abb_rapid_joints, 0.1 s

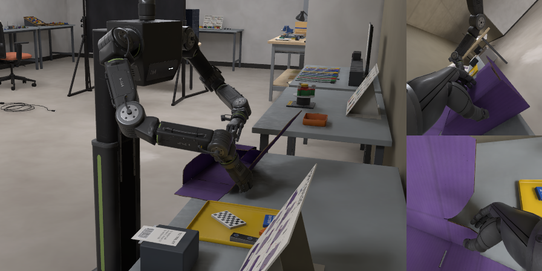R joints 34 30 -39 68 73 -64 25, 539 -148 870, -42 60 -68, 89 11 -45, 33, tips 12 16 104, 17 62 106, 3 62 105, -10 62 102, -24 65 92. L joints 0 52 -34 110 105 -38 -80, 364 123 898, 16 -44 -89, -17 87 -46, 58, tips 13 -4 105, 18 -75 106, 3 -75 105, -10 -76 102, -23 -77 91. Torso joints 832. Base. Camera 1200 -1564 1458, -48 84 -27, 87 50 2
T_ROB_R: MoveAbsJ [34.4,29.9,-39.0,68.0,73.2,-63.8,24.6], vmax, fine, tool0;
T_ROB_R: g_MoveTo 33.1;
T_ROB_R: Set_thumb [12.3,16.1,104.4];
T_ROB_R: Set_index [17.2,61.7,105.7];
T_ROB_R: Set_middle [3.1,61.9,105.0];
T_ROB_R: Set_ring [-10.4,62.4,101.9];
T_ROB_R: Set_little [-23.6,64.5,92.1];
T_ROB_L: MoveAbsJ [0.3,52.4,-34.5,110.3,105.4,-37.7,-79.9], vmax, fine, tool0;
T_ROB_L: g_MoveTo 58.1;
T_ROB_L: Set_thumb [12.8,-4.1,104.8];
T_ROB_L: Set_index [17.8,-74.9,105.6];
T_ROB_L: Set_middle [3.4,-74.8,105.4];
T_ROB_L: Set_ring [-10.4,-75.7,102.0];
T_ROB_L: Set_little [-22.9,-76.7,91.1];
Set_torso [832.2];
Set_base [0.0,0.0,0.0];

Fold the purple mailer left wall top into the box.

T_ROB_R: MoveAbsJ [34.1,30.0,-39.3,68.4,72.7,-63.8,25.1], vmax, fine, tool0;
T_ROB_R: g_MoveTo 24.1;
T_ROB_R: Set_thumb [12.3,22.1,104.4];
T_ROB_R: Set_index [17.2,55.7,104.7];
T_ROB_R: Set_middle [3.1,56.9,105.0];
T_ROB_R: Set_ring [-10.4,57.4,101.9];
T_ROB_R: Set_little [-23.6,60.5,92.1];
T_ROB_L: MoveAbsJ [0.5,52.3,-34.8,110.1,104.9,-37.7,-79.5], vmax, fine, tool0;
T_ROB_L: g_MoveTo 55.6;
T_ROB_L: Set_thumb [12.9,-4.0,104.8];
T_ROB_L: Set_index [18.3,-73.8,104.9];
T_ROB_L: Set_middle [3.6,-69.8,105.6];
T_ROB_L: Set_ring [-10.4,-75.5,102.0];
T_ROB_L: Set_little [-22.9,-77.1,91.3];
